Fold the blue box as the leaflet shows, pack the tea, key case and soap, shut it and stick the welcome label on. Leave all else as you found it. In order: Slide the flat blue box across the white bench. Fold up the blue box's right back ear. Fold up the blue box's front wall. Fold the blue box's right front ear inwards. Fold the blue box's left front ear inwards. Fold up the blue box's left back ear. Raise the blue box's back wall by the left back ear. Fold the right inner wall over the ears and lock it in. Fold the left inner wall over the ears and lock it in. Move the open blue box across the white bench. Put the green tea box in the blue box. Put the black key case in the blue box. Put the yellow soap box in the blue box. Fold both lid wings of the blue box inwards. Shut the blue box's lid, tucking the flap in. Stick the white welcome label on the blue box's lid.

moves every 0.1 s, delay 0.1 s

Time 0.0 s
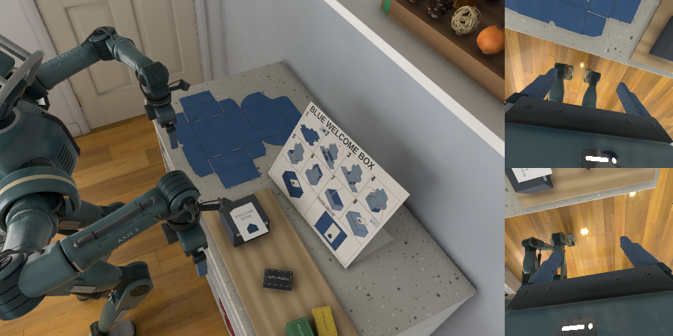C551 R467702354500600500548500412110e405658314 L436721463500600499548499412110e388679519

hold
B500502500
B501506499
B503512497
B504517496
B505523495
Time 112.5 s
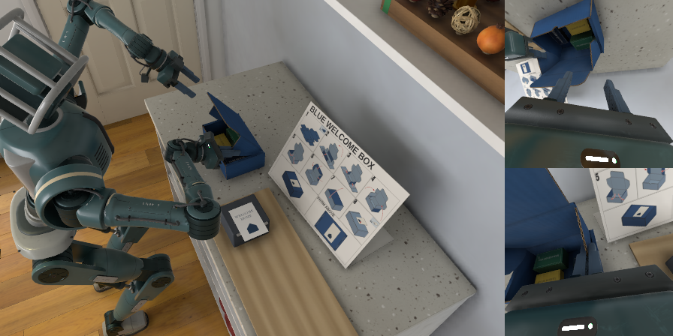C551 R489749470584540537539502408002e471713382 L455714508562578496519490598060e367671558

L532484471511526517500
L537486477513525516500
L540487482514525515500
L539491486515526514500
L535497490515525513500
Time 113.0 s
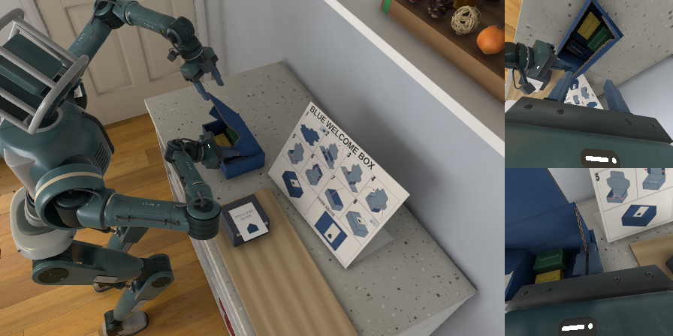C551 R489749470584540537539502408002e471713382 L472707496534594493562484577060e392666540

L524513494515523511500
L511529499514520508500
L503532502509513504500
L498528501504505501500
L493524499501501499500
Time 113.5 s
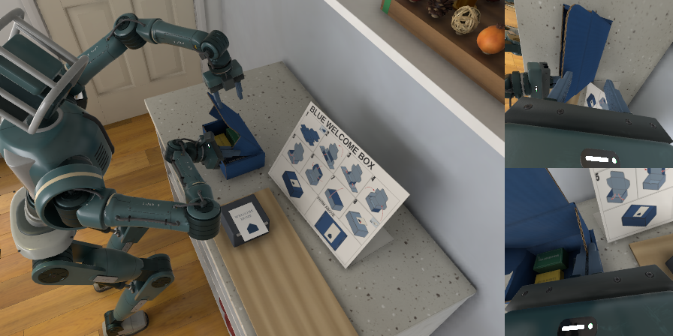C551 R489749470584540537539502408002e471713382 L483717493515599507589484542060e408672523

L490524496e495502511
L491526497
L494528498
L498528500
L501525501
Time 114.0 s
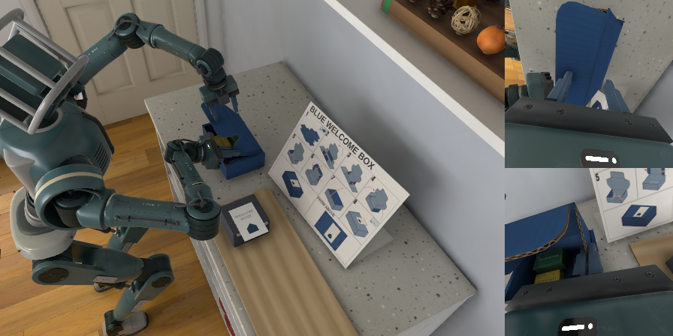C551 R489749470584539537539502408002e471713382 L479729491516599507589483542059e407675527

L501517501
hold
hold
hold
R500499500500500500540
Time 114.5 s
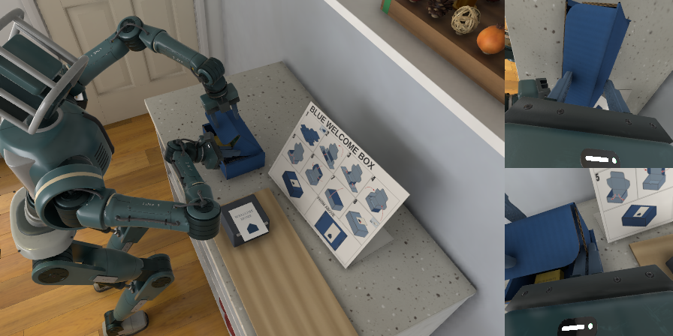C551 R489749470584539537539502408002e471713382 L479734491516599507589483542060e408676528

R500499500500500500540
R500500500500500500540
R499501500500500500536
hold
hold
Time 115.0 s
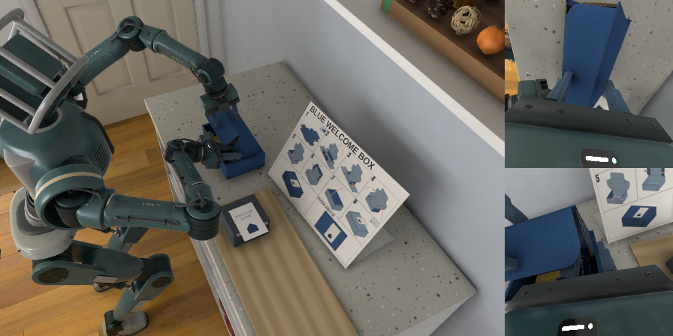C551 R489748470584539537539502408036e471713382 L479734491515599507589483542060e408676528

hold
hold
R496498497
R485493492
R477489487e501494494
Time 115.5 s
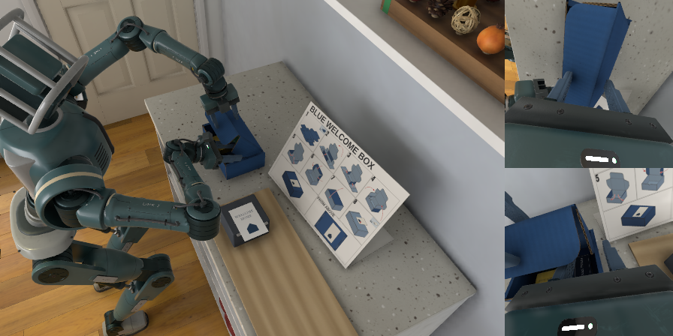C551 R486747468584539537539502408050e471713381 L479734491515599507589483542060e408676528

R475487484500499500500e500492493
R486491476500499501500
R508498461500499503500
R525505462501498510500
R528512484503495522500e483489450
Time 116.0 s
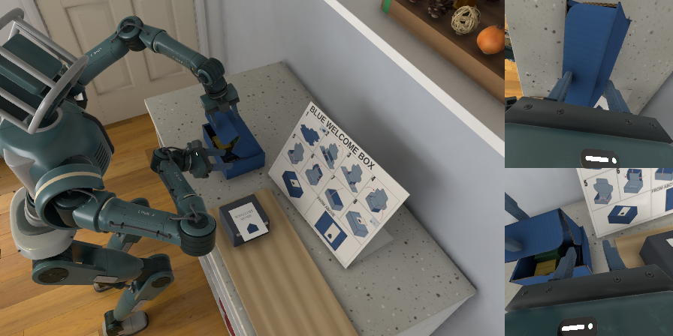C551 R485744453580545540542506409050e467709362 L479734491515599507589483542060e408676528

R525516506505493530500e489487473 Le500499500
R522517515505492533500
R519518517504492532500
R517518516504493529500
R513518513503495522500
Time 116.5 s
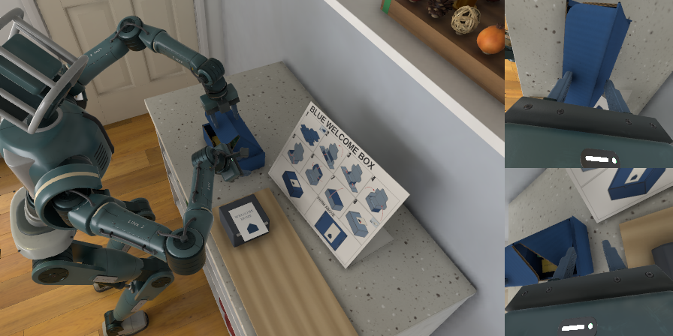C551 R495753459543574552542534416050e464705356 L479734491515599507589483542060e408676528

R506517506501498511500
R501514501500499503500
R499512500
R500509500
R500508500
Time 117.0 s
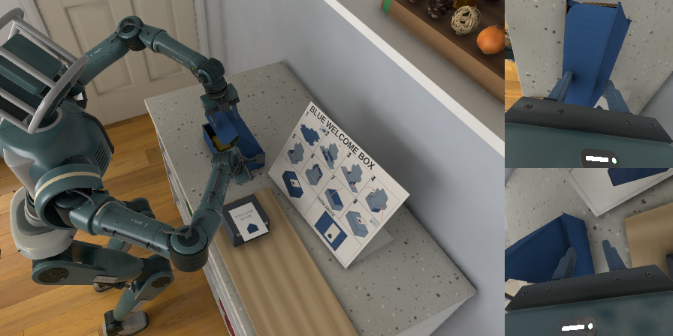C551 R497760461530578555539542418050e465708359 L479734491515599507589483542060e408676528

R500509500
hold
hold
hold
R500493500
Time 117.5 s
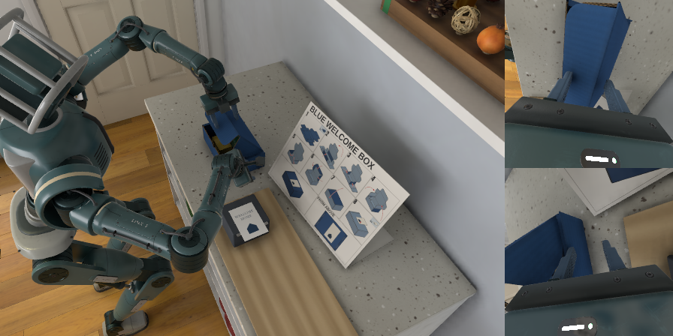C551 R497762461530578555539542418050e465709359 L479734491515599507589483542060e408676528

R499487500
R499489503
R498498505
R499505504e502497504
R500508501e501498503
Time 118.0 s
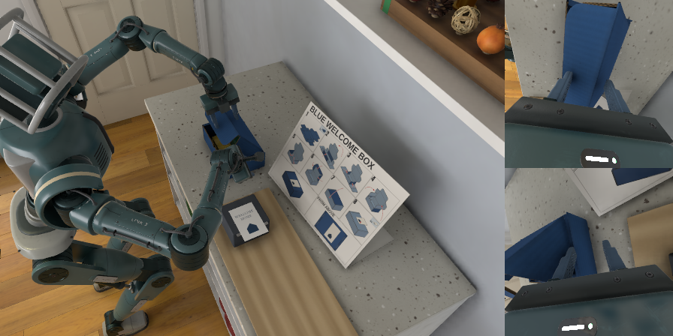C551 R497759462529579554539542418050e466707359 L479734491515599507589483542060e408676528

R500509499e500504501
R500512499e500506500
R500513499
hold
R500512499
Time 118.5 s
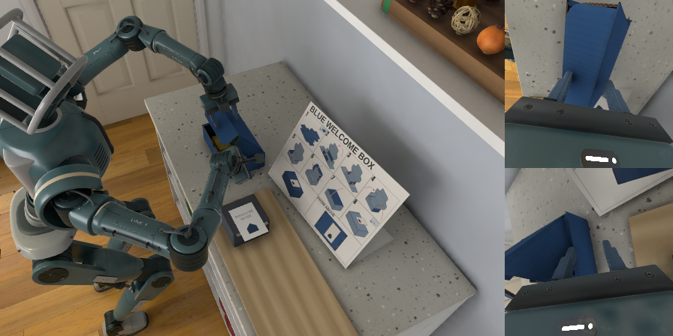C551 R497759462530577557540544419051e466708359 L479734491516599507589483542060e408676528

hold
L501503501
L500511502
L499519504
L499523505
L499523504
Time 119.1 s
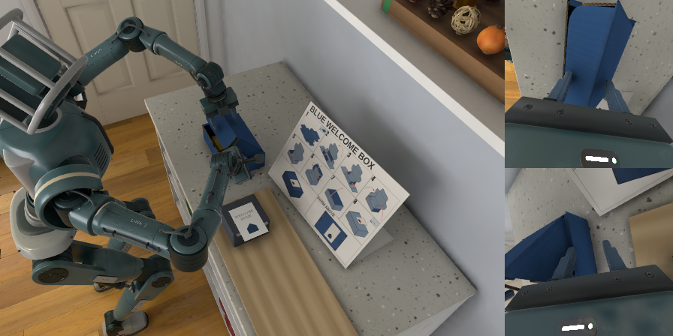C551 R497759462530577557540544420051e465708359 L478740491516599507589483542060e408679529

L500523503
L501522502
L501520502
L499517501
L496515499
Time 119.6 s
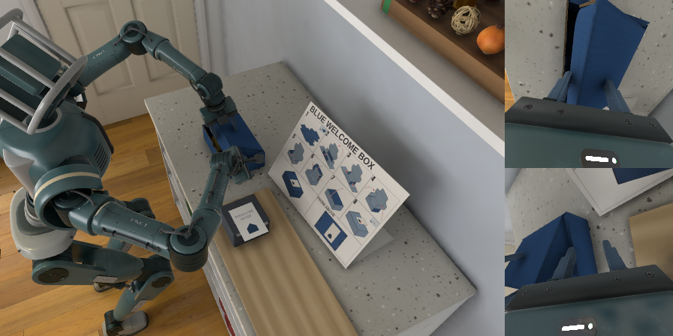C551 R497759462530577557539544419051e466708359 L477748491517598507589482542061e409682531

L494513498
L492510497
L489507496
L486506494
L486506494
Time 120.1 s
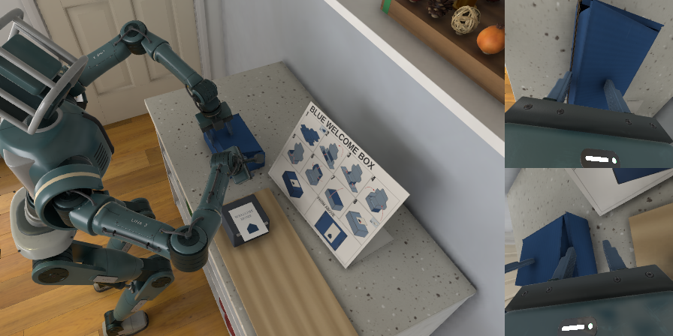C551 R497759462530577557540544420051e465708359 L472752489517598508589481542060e408682532

L491510496
L497514498
L500515499
L500513500
L501508500
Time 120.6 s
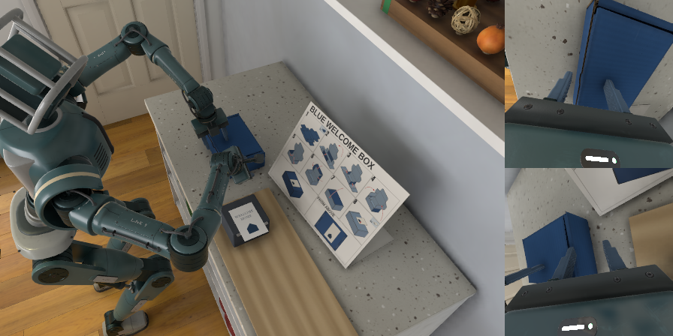C551 R497759462530577557540544419051e465708359 L470758488516598508589482542060e408684533

L501504500
hold
hold
R500503499497500501500 L500487503499500500500
R500493499498500501500 L498474508497500499500e488486510
R500482500500500499500 L493475526491501497500e473491531
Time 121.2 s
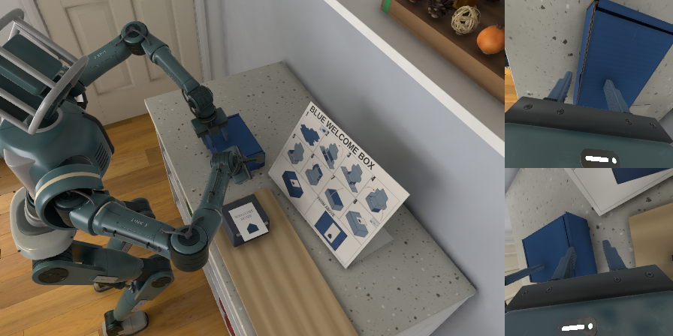C551 R497759462529578556539544419050e465708359 L470755489516598507589482543060e407684533

R500476500 L488485543485502496500
R499485501 L487491553482502496500
R500495500500500500500 L487494554481502496500
L487494554481502496500
R500500500 L486493555481502496500
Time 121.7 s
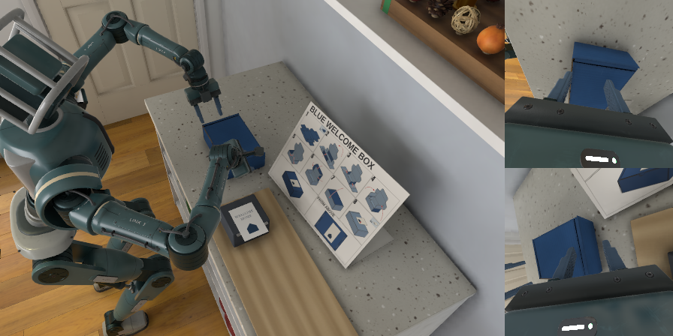C551 R496752462530577557540544420050e465705358 L462747516525593474589489544060e380691560

L486493554481502496500
L486493554482502496500
L487493554482502496500e474515509
L487493551482502496500
L492495531489502497500
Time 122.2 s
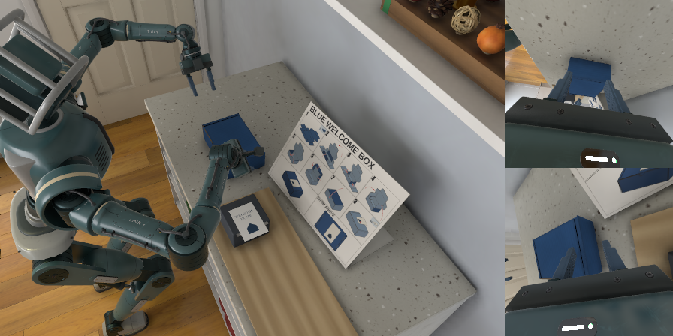C551 R496752462530577557540544419050e465705358 L454743546531576443590496544060e363701567

L497498510
L501500499500500500500
hold
L500501500
B501497500
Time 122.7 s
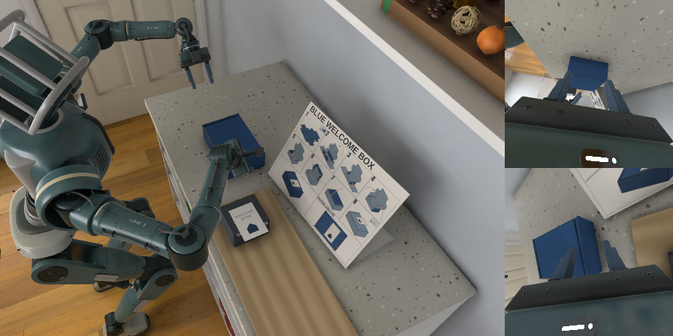C551 R496752462530577557540544419050e465705358 L454743548532574440590496543060e363702567

B502491500
B503484500
B504479500
B505474501
B506470501
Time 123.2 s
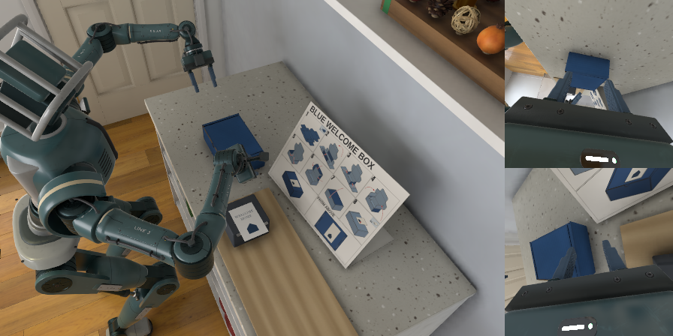C551 R501752456530577557540544419050e469705353 L458743542532574441590496543060e366702563

B507467501
B507465500
B507465500
B507466501
B506468501
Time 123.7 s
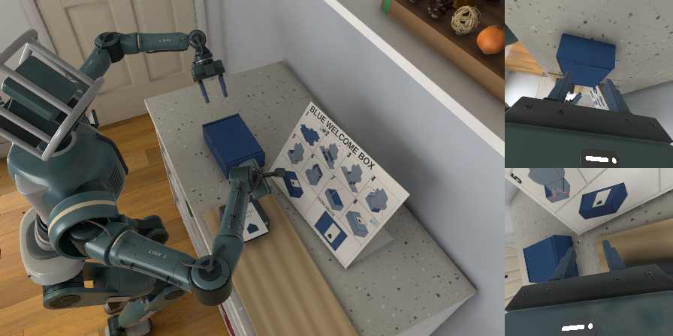C551 R512752441530577557540544420050e480705339 L469742527532574441590496544060e377702548

B506471500
R500500500 B505476500
B504481501
B503486501
B502492500
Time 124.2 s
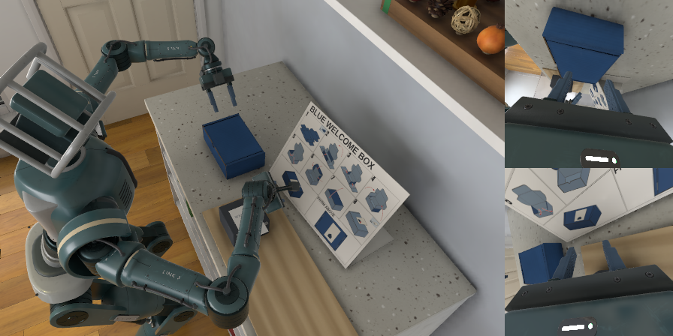C551 R520752431530577557540544420050e489705327 L477743516532574441590496544060e385702536

hold
hold
hold
hold
hold
R495500493493510505500
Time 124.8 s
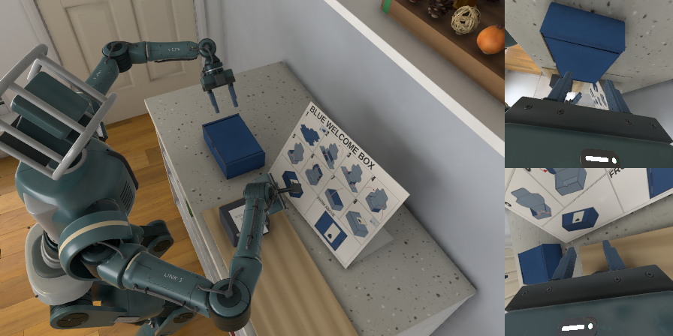C551 R521752430530577557540544420050e490705325 L477743516532574441590496544060e387702534

R490499487486520511500
R488498485483524512500
R488499483482525513500
R487499483482525513500e506483528
R485498484483524513500e504483526
